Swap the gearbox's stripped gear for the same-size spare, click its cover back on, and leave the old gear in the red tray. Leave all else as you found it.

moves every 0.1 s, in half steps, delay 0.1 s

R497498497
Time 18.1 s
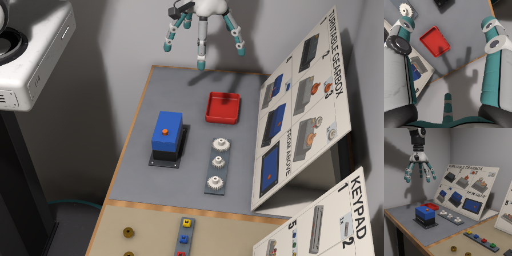C543 R506657491500600500512500599158t500410647i585472647m553573647r447573647l415472647e428532471

Ri502499499l498499499
R499498499i510497495l490497495
Ri519494489l481494489
Ri518494489l482494489
Ri516495489l484495489
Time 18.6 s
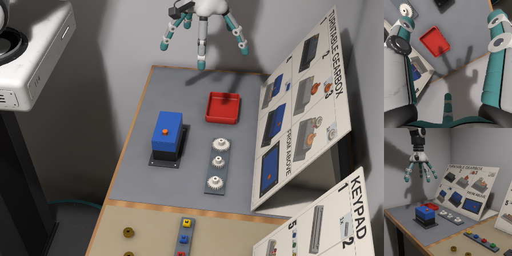C543 R507657491500600500512500599158t500410647i597468641m553573647r447573647l403468641e428533471

Ri513496490l487496490
hold
hold
R496498496
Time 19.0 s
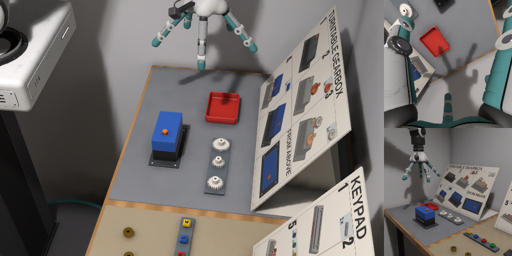C543 R507657491500600500512500599158t500410647i612464630m553573647r447573647l388464630e428533471

R492498488500508500500t500504500m498497500r502497500
R486498477500516500500t500507500m496494500r504494500
R477498463501524499500t500510500m494492500r506492500
R470498450501532499500t500511500m494491500r506491500
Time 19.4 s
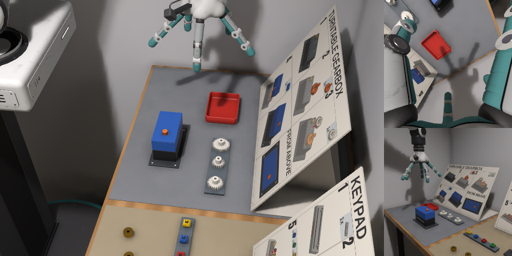C543 R505657488500600500520500598153t500415647i613463629m550568647r450568647l387463629e427532470

R468498443500534500500t500509500m494491500r506491500
R468500443499536501500t500507500m493491500r507491500
R469502445500538500500t500505500m493491500r507491500
R469504445500536500500t500505500m494492500r506492500
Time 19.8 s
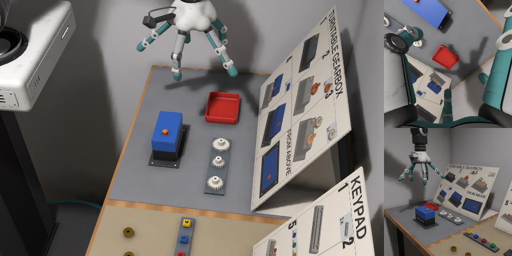C543 R498658476500600500546500589128t500427647i613463629m542558647r458558647l387463629e421530466

R468508443500536500500t500506500m498497500r502497500
R468512443499536501500t500507500m498497500r502497500
R468514446499536501500t500499500i499500500m498498500r502498500l501500500
R471518449499536499500t500511500i496501503m491488499r509488499l504501503
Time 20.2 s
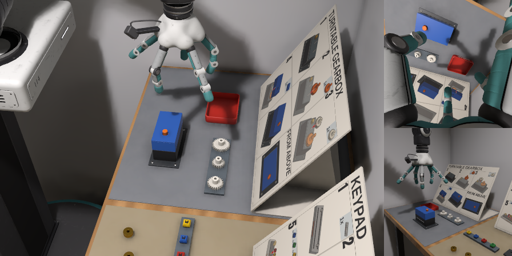C543 R492660464500600501569500572114t500434647i613463629m538552647r462552647l387463629e417528463

R472524450499536499500t500499500i501500500m499499500r501499500l500500499
R474526454500532500500t500503500l499500499
R480522465500524500500t500499499
R488516478499518501500l500500501
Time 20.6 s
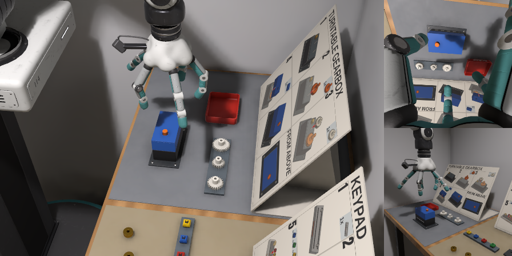C543 R486665453500600501585499552108t500436647i613464629m536549647r464549647l388464629e417528460

R494506489l500500501
R497500497l500500501
hold
hold
